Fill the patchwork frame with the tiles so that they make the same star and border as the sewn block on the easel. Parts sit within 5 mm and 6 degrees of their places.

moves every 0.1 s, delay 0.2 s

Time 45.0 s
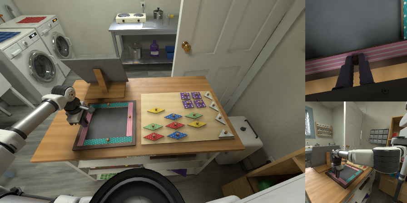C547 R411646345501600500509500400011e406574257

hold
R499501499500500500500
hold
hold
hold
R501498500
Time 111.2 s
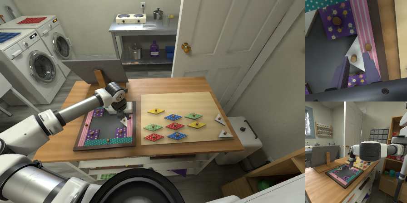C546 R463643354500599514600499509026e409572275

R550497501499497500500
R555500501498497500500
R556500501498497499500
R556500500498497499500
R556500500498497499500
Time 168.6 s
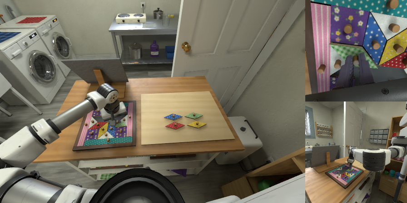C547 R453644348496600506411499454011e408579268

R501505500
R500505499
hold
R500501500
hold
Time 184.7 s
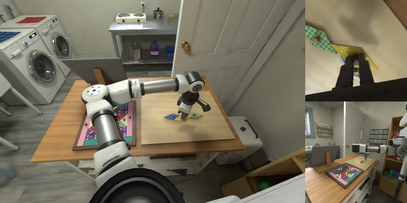C546 R538635351501600499454500411011e451579329

R445500508500484501500e464502469
R445500509500484500500
R446500509500484500500
R446500509500484500500
R446500509500485500500
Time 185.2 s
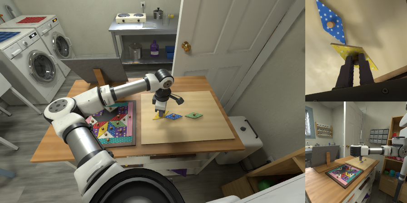C547 R509634355501600499482499402011e430579312

R445500509500485501500
R445500508500484501500e483501472
R445500508500484500500e485502473
R446500509500484500500e487502475
R446500509500484500500
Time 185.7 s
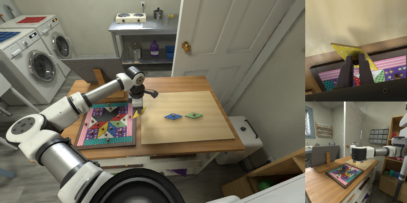C547 R480635360501600499511499401011e418579295

R448500508500485501500
R453500507500487501500
R463502506500489500500
R474506504500492500500
R484511503500495501500
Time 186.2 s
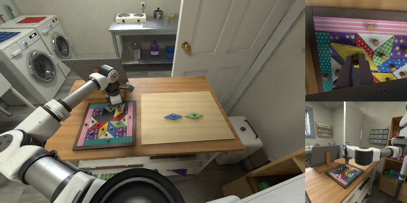C546 R452635364502600499538498408011e412580284

R492515501
R497515500
R499511500
R500506500
hold
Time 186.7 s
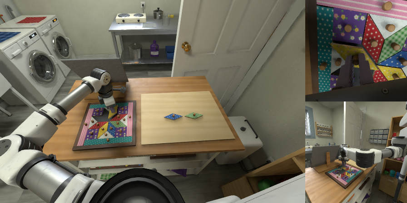C547 R444641365501600499546498411011e412582282

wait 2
R500500500
R501502500
R500504500
R500505500
R500505500
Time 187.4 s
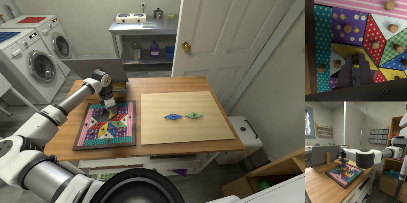C546 R444643365501600499546498411011e412583282

R501505500
R501505501
R500504501
R500502500
hold
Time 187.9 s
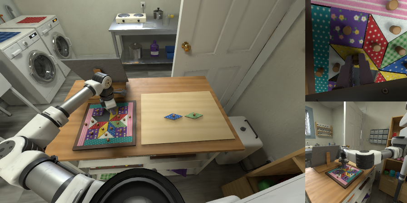C546 R444645365501600499546498411011e412584282

hold
R500500500500500500515
hold
hold
hold
hold
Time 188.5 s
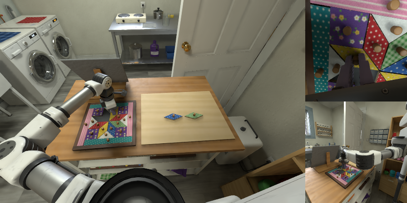C547 R444646365501600499546498411011e412584282

hold
R500499500
R500494500
R501489500
R506485500500499500500
R513484499500498500500
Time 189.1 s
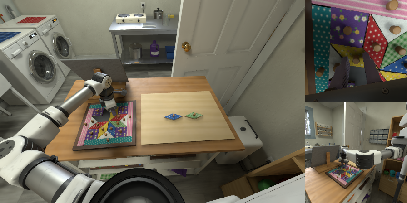C547 R444644365501600499546498411026e412584282

R524486499500497500500
R535490498500496500500e505501512
R546495497500494500500e507503516
R553499496500493500500
R556500496500493500500
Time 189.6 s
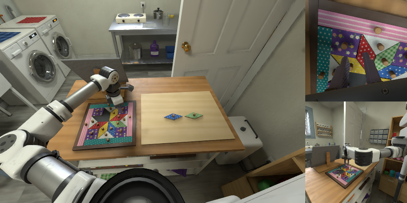C546 R456637365501600499551499414026e413581285

R556500497500493500500
R555500497500493499500
R555500496500493499500
R556500496500493500500
R556500496500493500500
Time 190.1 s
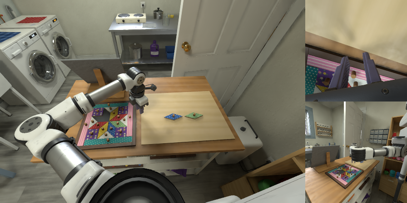C547 R483637363501600499561499420026e420581299

R556500496500493500500e530505533
R555500497500493500500
R551500497500494499500
R545501497500495499500
R536502497500496500500
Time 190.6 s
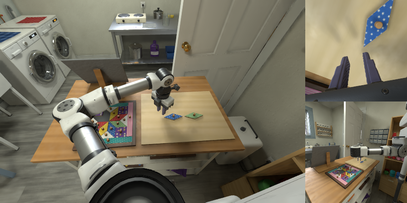C547 R515637361500600499571499430026e435583317

R526504498500497500500
R516506499500498500500
R508506500
R503504500
hold
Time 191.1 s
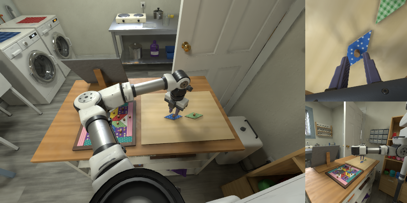C547 R530639360500600498575499434026e447583326

hold
hold
R500504500500499500500
R500507500
R500510500
R500511500
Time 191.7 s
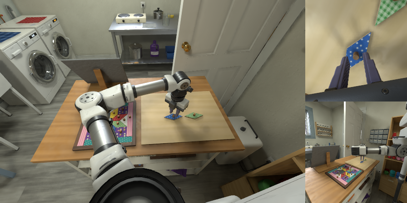C546 R530641360500600498576499435026e448584326

R500508500
R500505500
hold
hold
hold
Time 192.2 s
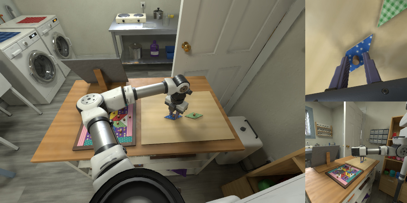C546 R530645360500600498576499435026e448586326

R500500500500500500474
hold
hold
hold
hold
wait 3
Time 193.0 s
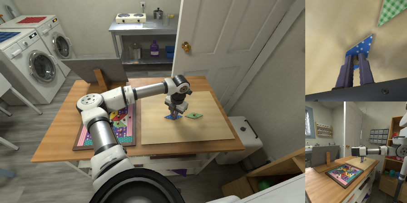C547 R530645360500600498576499435012e448586326

R500496500
R500490500
R497484500500501500500
R492480501500503500500
R482481501500506500500
R470486501500510500500
R458491502500514500500e470499477
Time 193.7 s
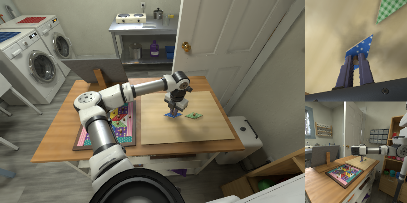C547 R529640360500600499575499434011e446583325

R449496503500517500500
R445499503500519500500
R443500503500520501500
R443500502500520501500
R443500502500519500500
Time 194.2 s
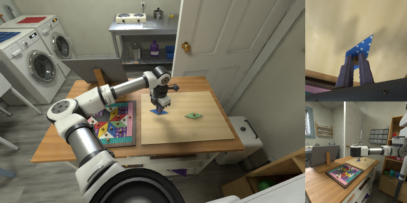C547 R509635361501600499557499418011e431581313

R444500503500519500500e477500467
R444500503500520501500e481503469
R444500503500520501500e484501471
R443500503500519500500
R443501502500519500500
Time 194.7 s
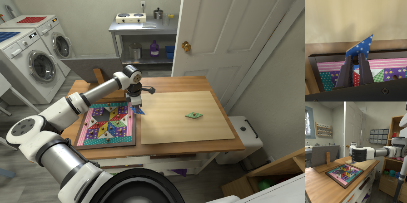C546 R479634362501600500525499403011e418580295

R444500503500520500500
R447499503500519501500
R452499502500517501500
R461502501500514501500
R472506501500510500500
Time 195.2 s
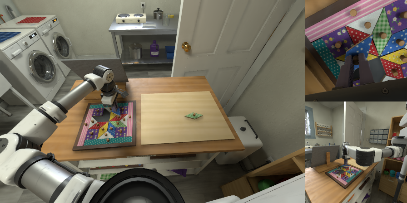C547 R447635364501600500486500401011e411579281

R483511501500506500500
R492516501
R498516501500501501500e501511501
R500511500
R500506500
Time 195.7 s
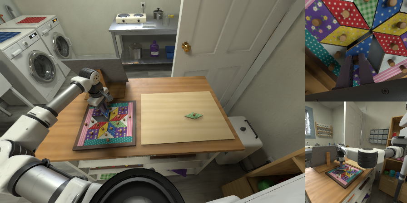C546 R434639364502600500470500404011e410581278

hold
hold
hold
R501501500
R501502500
R500504500
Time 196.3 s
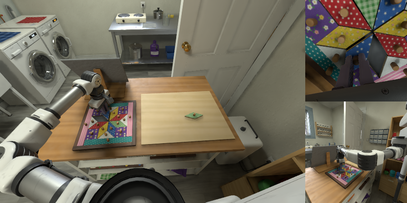C547 R433642364501600500470500405011e410583278

R500505500
R500505500
R500505501
R500504501
R500503501
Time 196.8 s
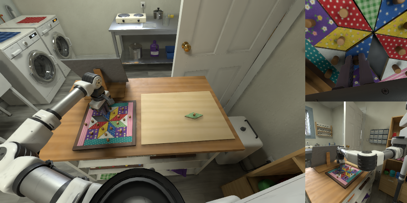C547 R434644364501600500470500405011e411584278

R500502500
hold
hold
R500501500500500500515
hold
hold
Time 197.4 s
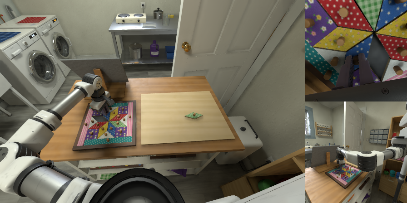C546 R434646365501600500470500405011e411584278

hold
R500499500
R500494500
R501488500
R506485500
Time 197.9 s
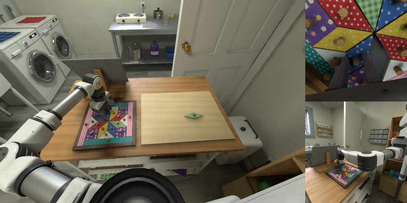C546 R434646365501600500470500405026e411584278

R513484500500501500500
R525486500500502500500
R538490499500504500500
R549495499500505500500
R555498499500505499500
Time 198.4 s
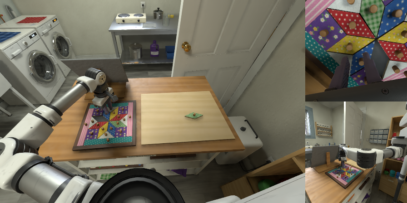C546 R439639364501600500469500405026e411581280

R558500499500505499500
R558501499500505500500e513505527
R558500499499505500500
R558500499499506500500
R558500498500506499500
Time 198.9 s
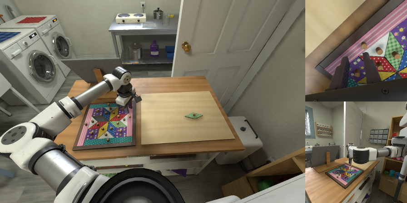C546 R471638364500600500459500409026e416581291

R558500498500505499500
R558500499500505500500
R558500499500505500500
R558500499500505499500e534504534
R558500499500506499500
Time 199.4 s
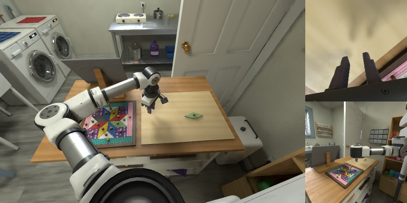C547 R502637363500600499450499413026e428581309

R558500498500506500500
R558500498500505500500
R558500499500505499500
R558500499501505499500
R553500498501505500500
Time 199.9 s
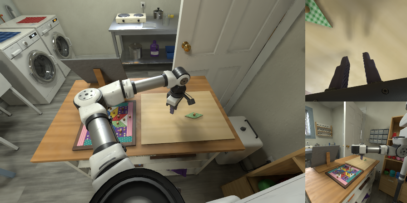C546 R532637363500600498442499418026e448581327

R547500498500505500500
R537502499500504500500e533505511
R527504500500503499500e524505507
R516506500e515503504
R508506500e508502502
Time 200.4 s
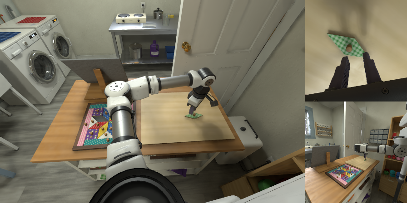C547 R557638362500600498436499424026e470581337

R504504500e502504500
hold
hold
hold
R499503500
